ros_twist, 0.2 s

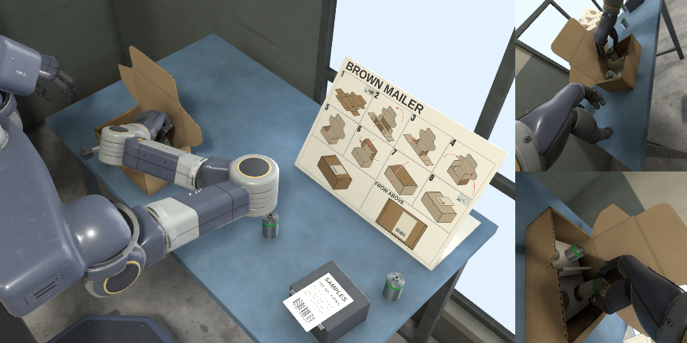R 407 124 887, 46 -3 -89, 59 75 28, 27, tips 16 24 124, 25 67 125, 7 66 125, -10 43 56, -22 42 51. L 297 398 925, 25 -2 -97, -63 75 -18, 45, tips 15 -17 125, 24 -77 125, 6 -77 126, -10 -40 66, -21 -39 60. Base. Camera -82 -747 1864, 45 49 -75, 73 -68 0

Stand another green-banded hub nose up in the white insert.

right_twist: {linear: {x: 0.000, y: -0.004, z: -0.019}, angular: {x: -0.07, y: 0.01, z: 0.00}}
right_gripper: {position: 0.012}
right_thumb: {thumb_x: 0.000, thumb_y: 0.000, thumb_z: 0.000}
right_index: {index_x: 0.000, index_y: 0.000, index_z: 0.000}
right_middle: {middle_x: 0.000, middle_y: 0.000, middle_z: 0.000}
right_ring: {ring_x: 0.000, ring_y: 0.000, ring_z: 0.000}
right_little: {little_x: 0.000, little_y: 0.000, little_z: 0.000}
left_twist: {linear: {x: 0.000, y: 0.000, z: 0.000}, angular: {x: 0.00, y: 0.00, z: 0.00}}
left_gripper: {position: 0.046}
left_thumb: {thumb_x: 0.000, thumb_y: 0.000, thumb_z: 0.000}
left_index: {index_x: 0.000, index_y: 0.000, index_z: 0.000}
left_middle: {middle_x: 0.000, middle_y: 0.000, middle_z: 0.000}
left_ring: {ring_x: 0.000, ring_y: 0.000, ring_z: 0.000}
left_little: {little_x: 0.000, little_y: 0.000, little_z: 0.000}
cmd_vel: {linear: {x: 0.000, y: 0.000}, angular: {z: 0.00}}
